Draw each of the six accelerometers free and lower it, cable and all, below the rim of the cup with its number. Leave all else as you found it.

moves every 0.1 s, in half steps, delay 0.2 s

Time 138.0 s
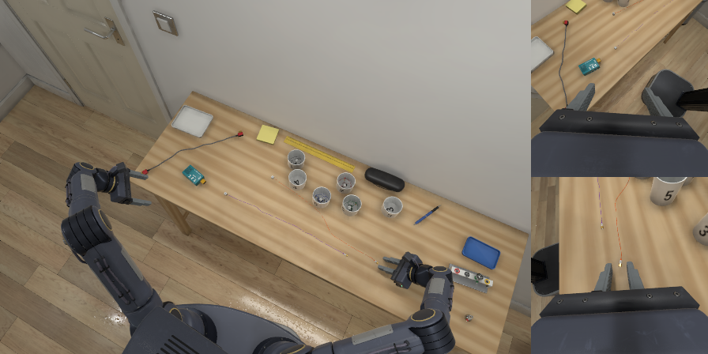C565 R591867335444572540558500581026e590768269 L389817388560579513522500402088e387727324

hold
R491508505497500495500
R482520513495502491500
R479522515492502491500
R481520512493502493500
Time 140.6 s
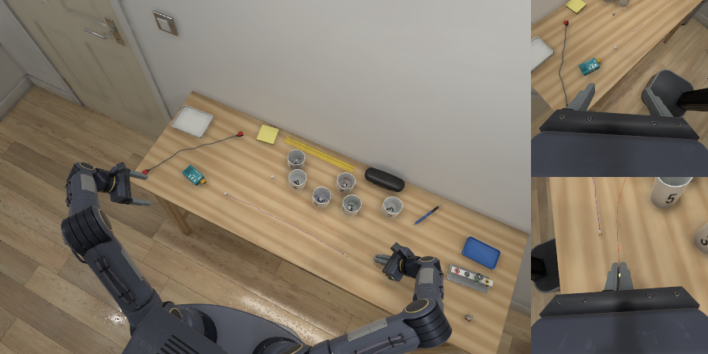C565 R586863339452580537560500580003e585759273 L389817388560579513522500402088e387727324

R502398496501504502500
R503398493501506502500
R503400493502506503500e471450468
R503398493502506503500e473456467
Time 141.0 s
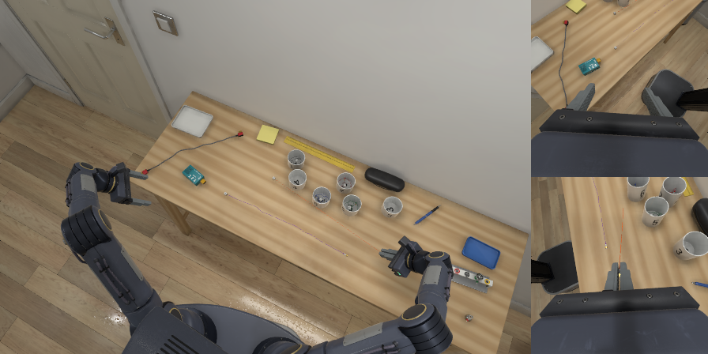C565 R587842339452579539563500578003e579744268 L389817388560579513522500402088e387727324

R506400491502508503500
R506402491502508503500
R506404491504508502500
R508402490504510502500
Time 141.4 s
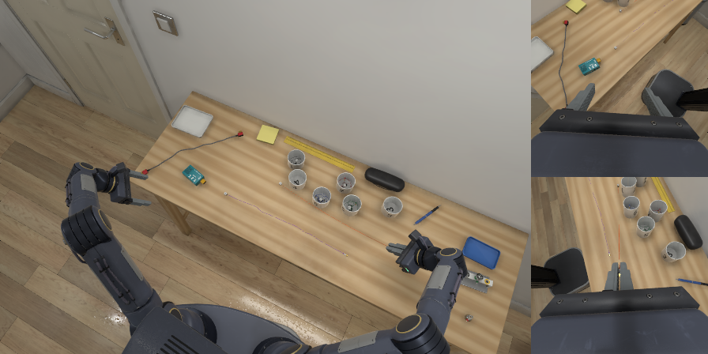C565 R588820337453578542567500574003e572733261 L389817388560579513522500402088e387727324

R507404489502510503500
R507408489502510503500
R508410490504510502500
R508408490505510504500
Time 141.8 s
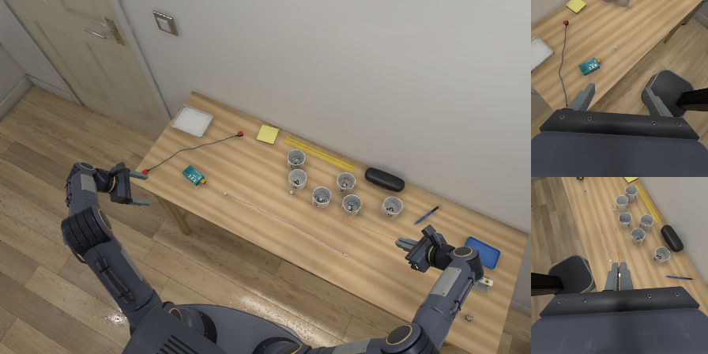C565 R589797335455576548573500569003e563724255 L389817388560579513522500402088e387727324

R507414489505510504500
R509420488505512504500
R510422489505512504500
R508428490505512504500
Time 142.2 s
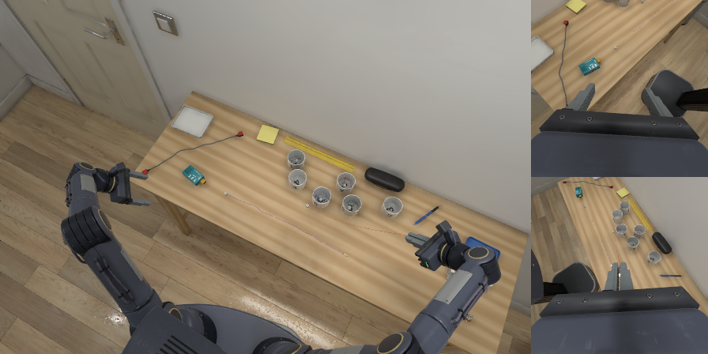C565 R591778333458573554578500562003e557720251 L389817388560579513522500402088e387727324

R506432491505512504500
R503440493505512504500
R494444501507512503500
R485452509507512503500
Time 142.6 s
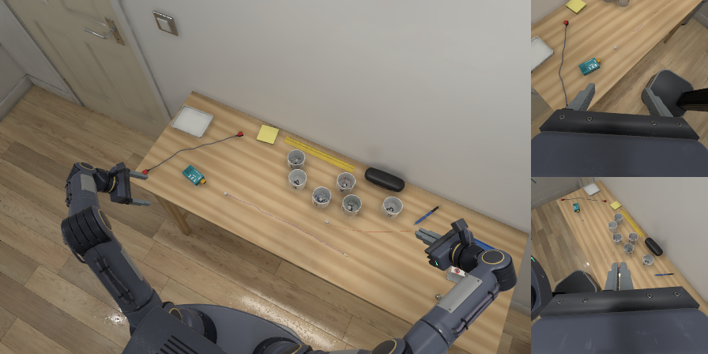C565 R593765332460571559583500556003e555718249 L389817388560579513522500402088e387727324

R475468520507512503500
R466484528508512505500
R461494536508512505500
R459494540507512503500
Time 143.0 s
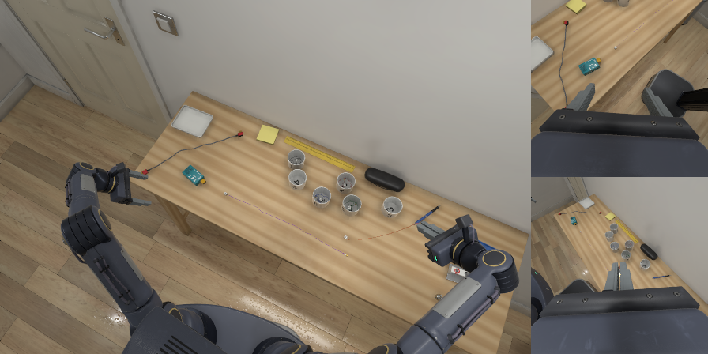C565 R590755334464567565588500548003e550716246 L389817388560579513522500402088e387727324

R458494542508512502500
R457492545509512504500
R456492546509510504500
R460494546508510502500
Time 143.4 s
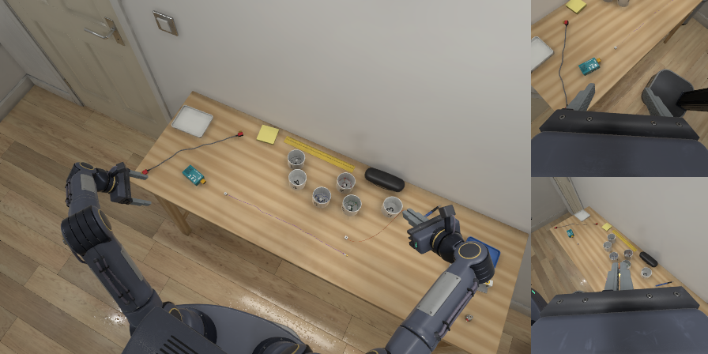C565 R582754343469562572592500540003e546714244 L389817388560579513522500402088e387727324

R466494544509510504500
R472486543509510504500
R481458542509510504500
R492424540511510503500
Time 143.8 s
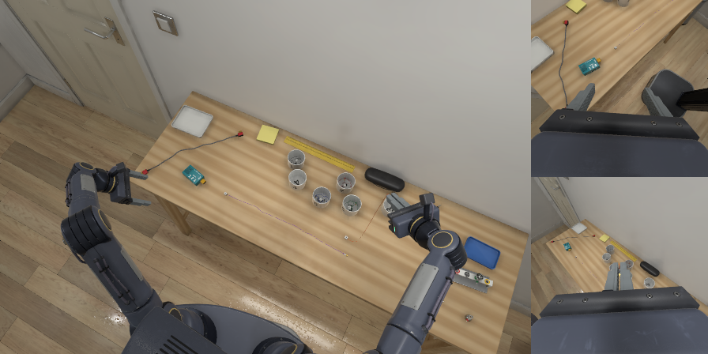C565 R572753355473556579595500532003e545713244 L389817388560579513522500402088e387727324

R506410536511508503500
R520416532511506503500
R532438529511506503500
R543462528513508502500
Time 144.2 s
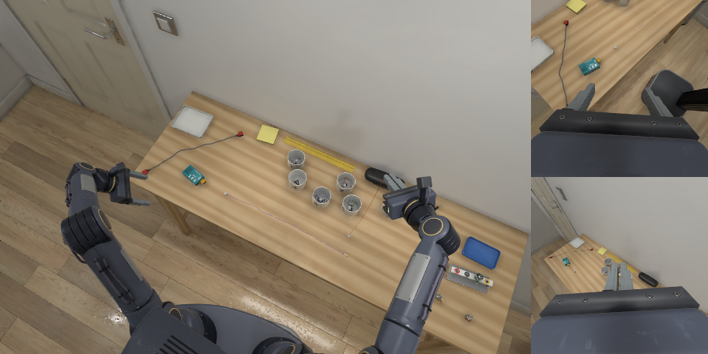C565 R572738364478550584597500526003e547714247 L389817388560579513522500402088e387727324

R549484526514506503500
R554496526514504503500
R557500528514504503500e538524528
R557502531513504502500
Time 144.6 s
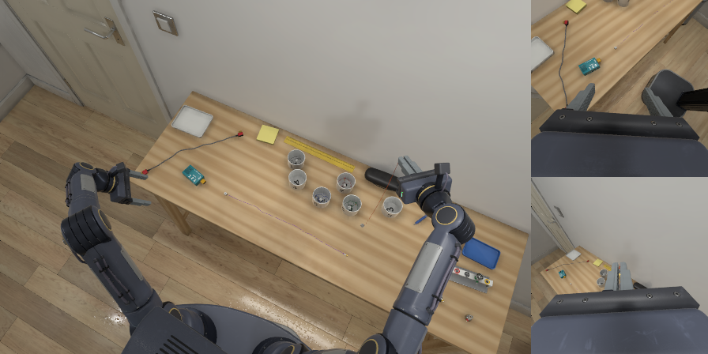C565 R579731370480543588598500522003e550716252 L389817388560579513522500402088e387727324

R554502530513504502500
R549500531513502502500
R547500530508502502500
R544502529
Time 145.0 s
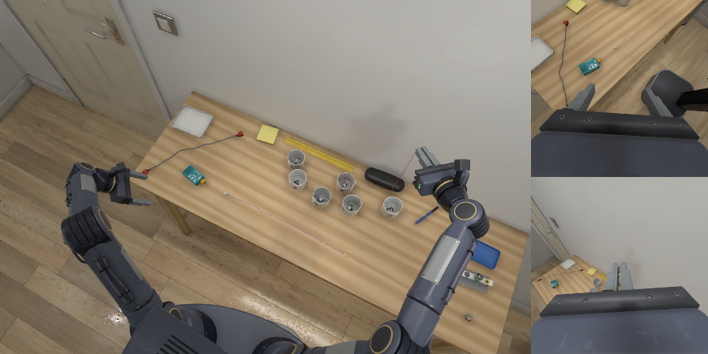C565 R593731377482533593598500519003e560723260 L389817388560579513522500402088e387727324

R539502525
R537500522
R531498516
R525500510
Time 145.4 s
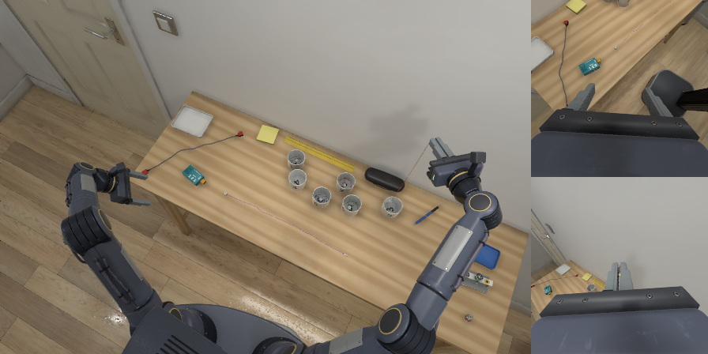C565 R601732383482531593598500519003e564728267 L389817388560579513522500402088e387727324

R512500504
hold
hold
hold
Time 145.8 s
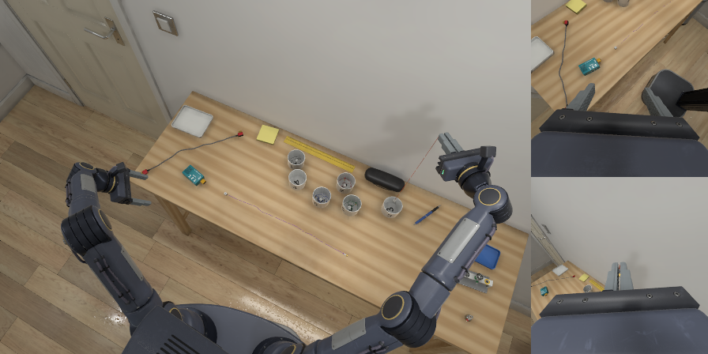C565 R607732386482531593598500519003e567733274 L389817388560579513522500402088e387727324

hold
hold
hold
R509518518514498503500
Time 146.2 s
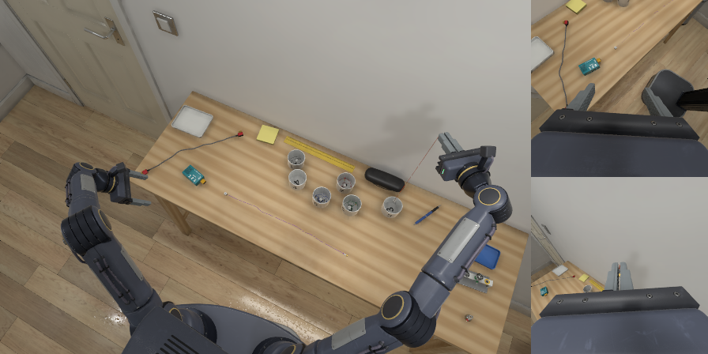C565 R607732386482531593598500519003e567733274 L389817388560579513522500402088e387727324

R519536538525498506500
R527550547519500505500
R523544545
R513542529
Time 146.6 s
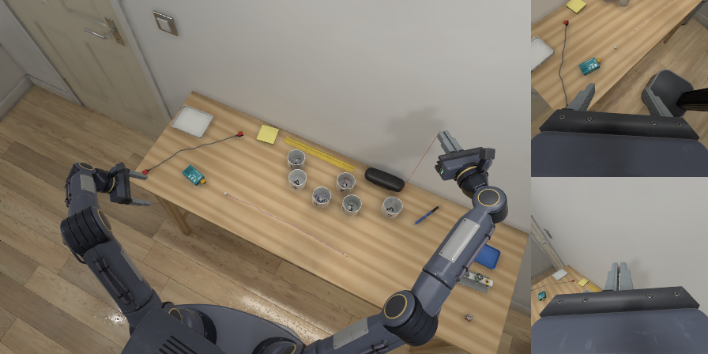C565 R609737392481521596598500520003e572740277 L389817388560579513522500402088e387727324

R503538508
R488526470
R473516437
R465508428
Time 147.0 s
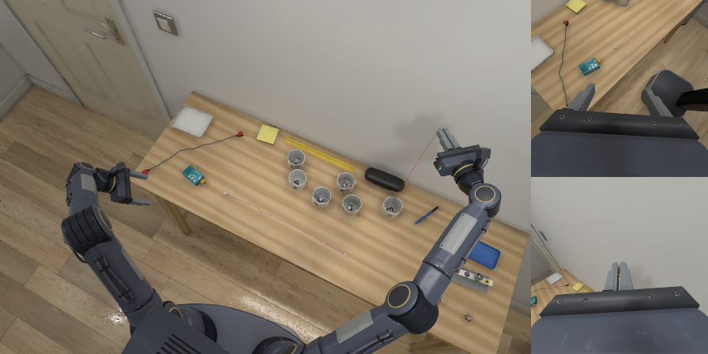C565 R612747397481519596598500519003e574742276 L389817388560579513522500402088e387727324

R467510438
R481512465
R494516487
R503526505
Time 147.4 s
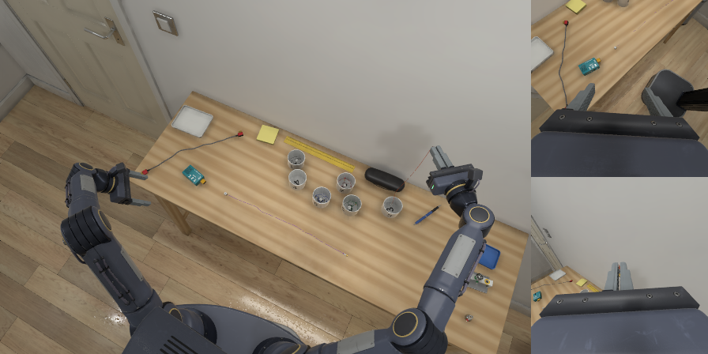C565 R606749384482519596598500519003e572734263 L389817388560579513522500402088e387727324

R506536513
R506542513497502499500
R504542507492504498500
R501538502489504497500
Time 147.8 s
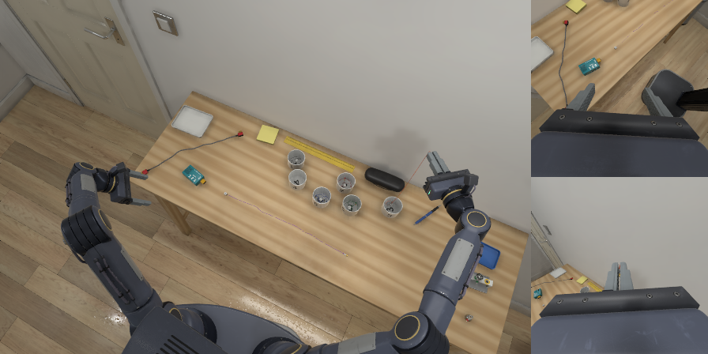C565 R606755385481519596598500519003e574736264 L389817388560579513522500402088e387727324

R501532502489502497500
R501534502490502499500
R501532502492502498500
R500532500492504498500
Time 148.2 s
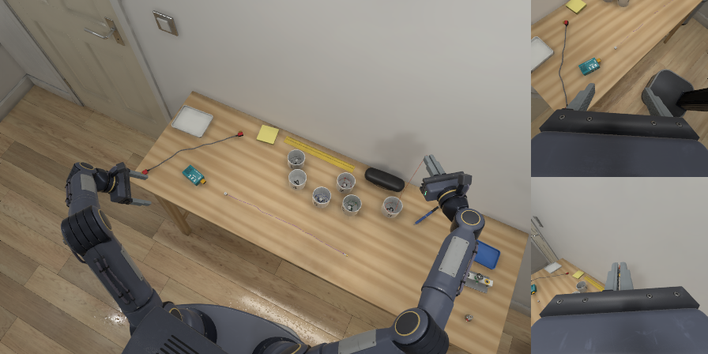C565 R607764386483527595599500517003e573737266 L389817388560579513522500402088e387727324

R499530498492504498500
R499532498490502499500
R502532499490502499500
R500530500492502498500
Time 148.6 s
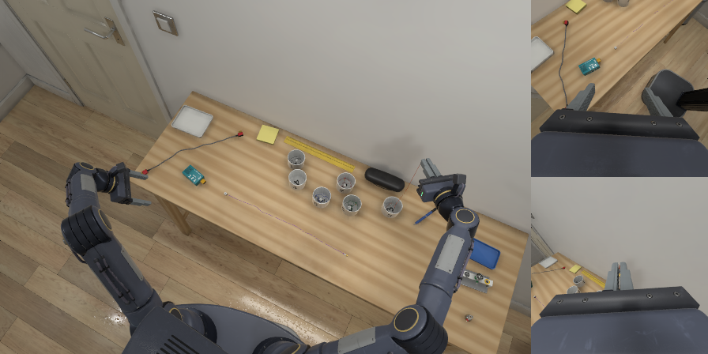C565 R607771387486533593599500515003e573737267 L389817388560579513522500402088e387727324

R499530498492502498500
R498530497492502498500
R498532497490504499500
R499532494490504499500
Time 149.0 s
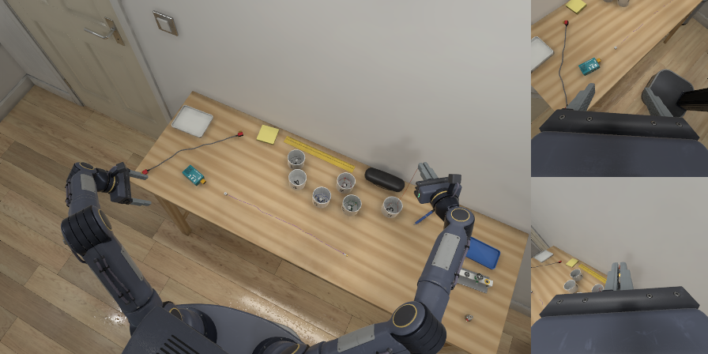C565 R607778387488539591599500513003e573737269 L389817388560579513522500402088e387727324

R497530492492502498500
R497532492492502498500
R497532495492502498500
R497532495490502499500
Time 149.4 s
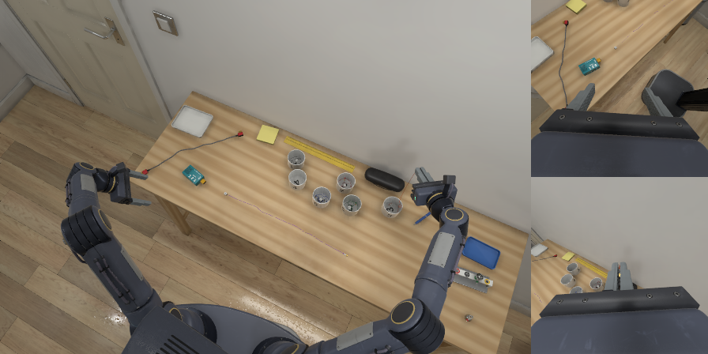C565 R607785386490545588599500511003e572737270 L389817388560579513522500402088e387727324

R499530494490504499500e503506505
R497532495491504501500e503506505
R499536494490502499500
R498542497490502499500
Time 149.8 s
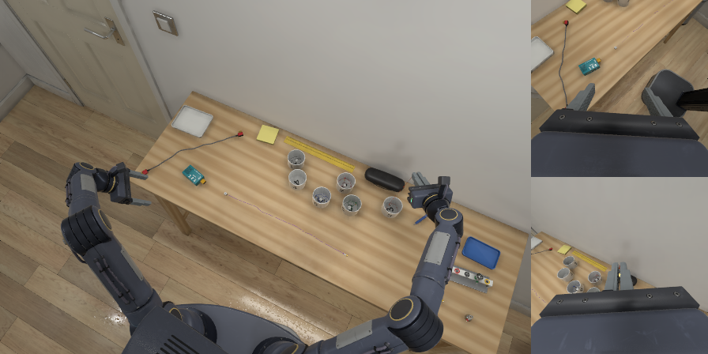C565 R606792386492552585600500509003e573738272 L389817388560579513522500402088e387727324

R499546498487504498500
R499552498486506500500
R499556498485506498500
R499564498483504499500
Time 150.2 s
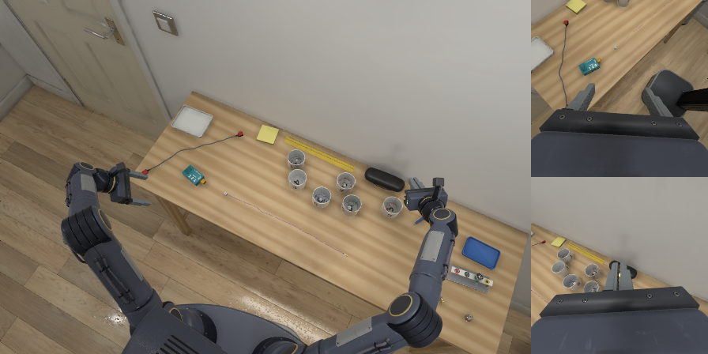C565 R606802385494559581600500507003e572739276 L389817388560579513522500402088e387727324

R499568498480504498500
R499568498481506500500
R499568498481506500500
R500570500480506498500
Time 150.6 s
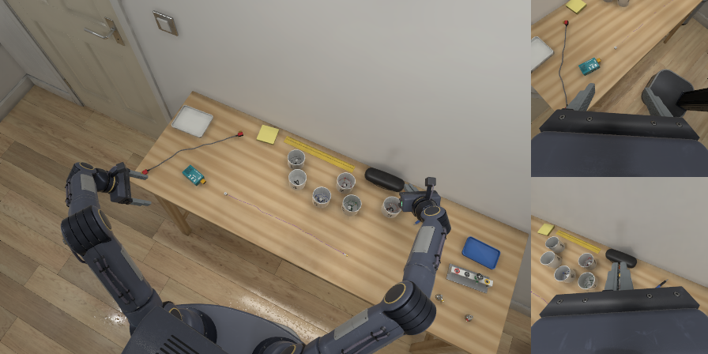C565 R606815385497568573600500504003e571741281 L389817388560579513522500402088e387727324

R500568500480506498500
R499568498481506500500
R499570498481506500500
R500570500481506500500
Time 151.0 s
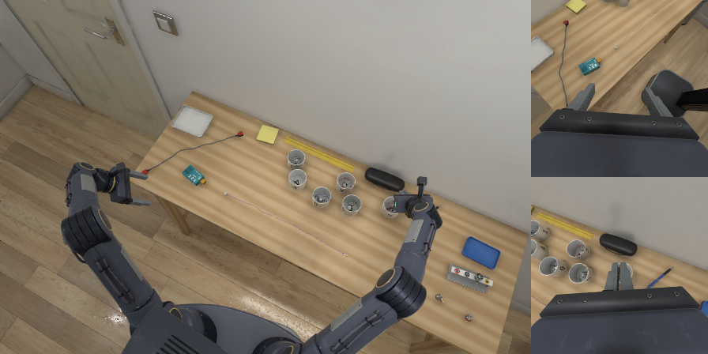C565 R606832386501579561600500499003e568748293 L389817388560579513522500402088e387727324

R498568501481506500500
R500568504481506500500
R500564507484504501500
R500544504491502501500
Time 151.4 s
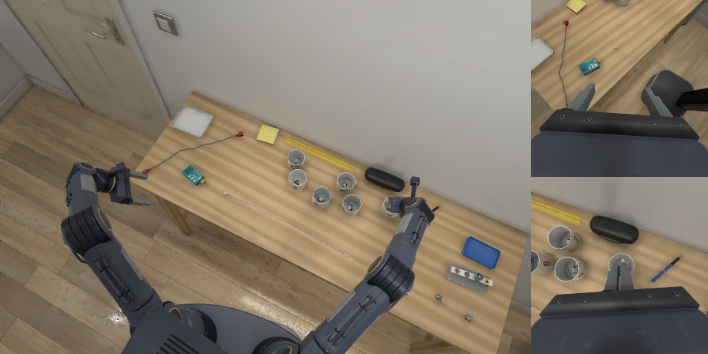C565 R606847386503587549600500495003e565758303 L389817388560579513522500402088e387727324

R499522503
hold
hold
hold
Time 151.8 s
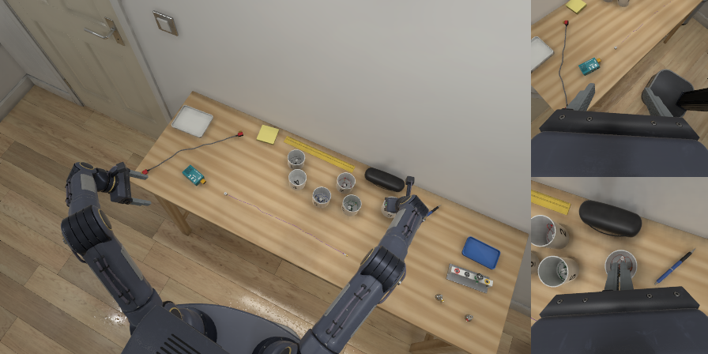C565 R606855388503590544600500493003e564763307 L389817388560579513522500402088e387727324

hold
R501520506488500500500
R503540512479500501500
R500550512479500501500
R501544502488500500500
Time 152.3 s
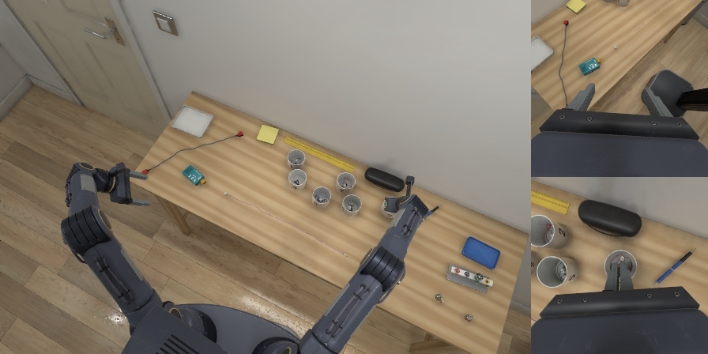C565 R607857388503591541600500493003e564766309 L389817388560579513522500402088e387727324

R500536496494500499500
R501524497
R499514498500500500500
R501506497500500500513
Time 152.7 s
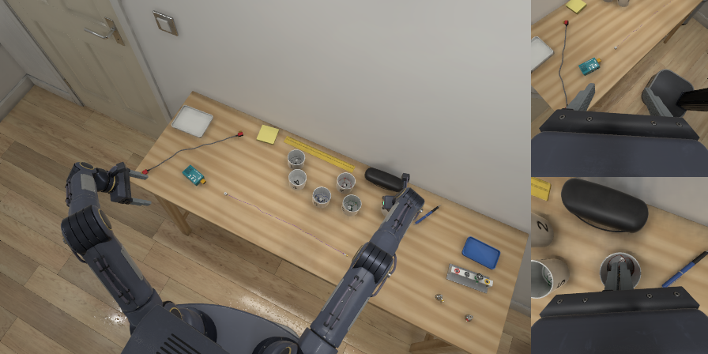C565 R606867390502595531600500493003e562780314 L389817388560579513522500402088e387727324

R499502498
hold
hold
hold
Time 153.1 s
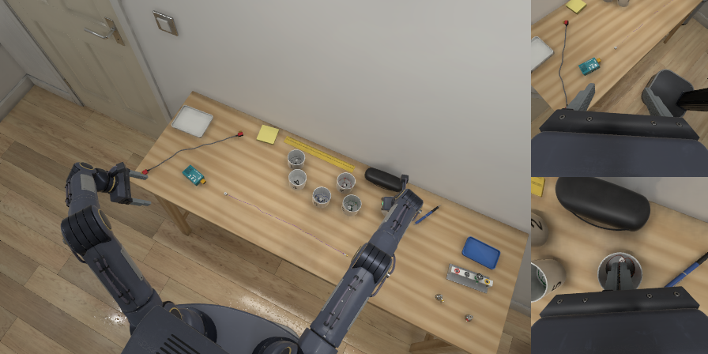C565 R607869390502595531600500493003e562781314 L389817388560579513522500402088e387727324

hold
hold
hold
hold
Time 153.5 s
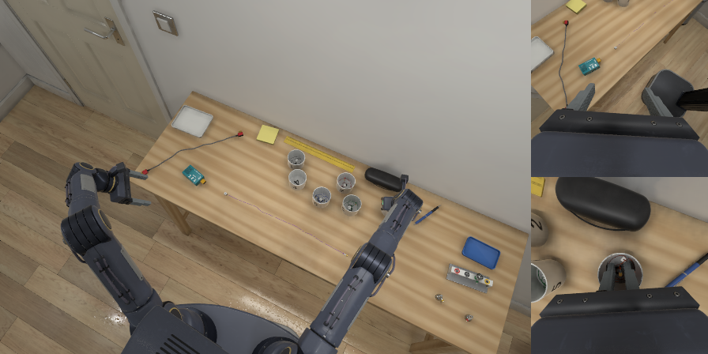C565 R607869390503595531600500493016e562781314 L389817388560579513522500402088e387727324

R500474493 L517510504502504499460
R500448488 L535524511501508497460
R498426485501498502500 L551536518500514496460
R498416478501496502500 L561544523500516496500
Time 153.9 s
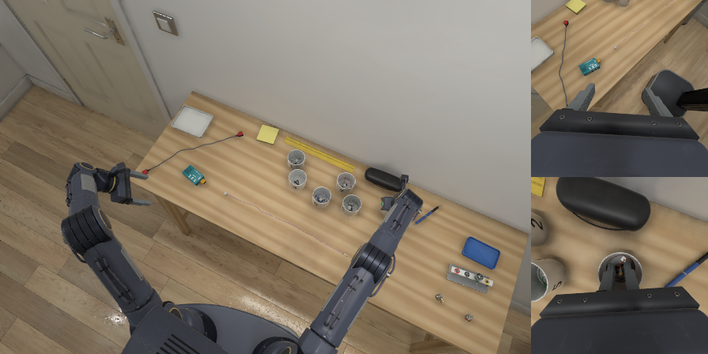C565 R607866389503595531600499493016e562776313 L391819389561579512520500402088e387728326

R496416467504488502500 L568550526501518497460
R493422458508480505500 L573552527502520496468
R490432450510474505500 L573552527501520494500
R490438445512468504510 L573552527500518496500
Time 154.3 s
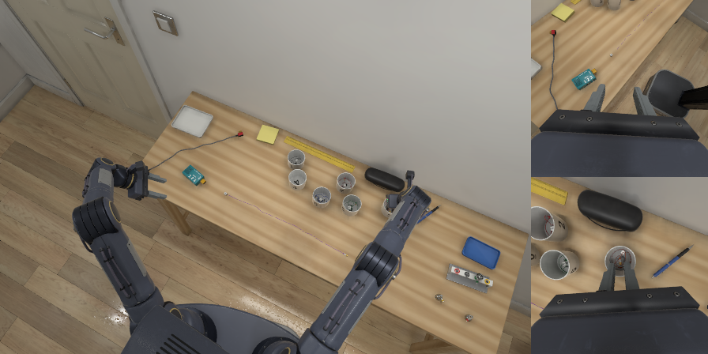C565 R606849384499594533600501500016e563759306 L405829394564577504507499400048e391736336

R489442441513468506500e530448427 L571552527501518497500
R488446432513468506500 L572554526502518496500
R489452417513468506500 L575554526501520494500
R486460410512470504500 L571552527500518496500
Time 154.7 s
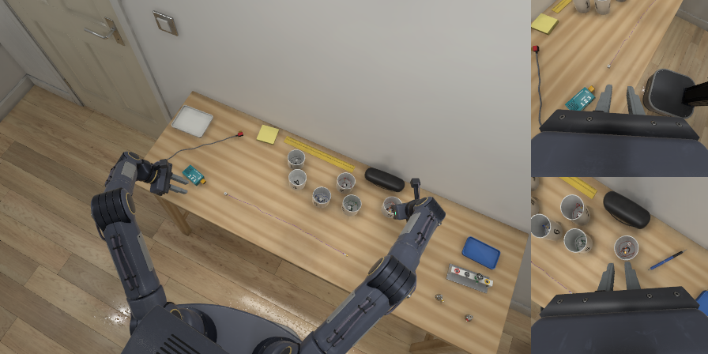C565 R604837374489591540598503519025e567748295 L419839400566575496495499400026e394744344

R485464403512470504500 L567554524501516497500
R484464397513470506500 L564560519502516496500
R485466399511470507500 L550562512502510496500
R485464396510470505500 L537564503501506497500e529558520
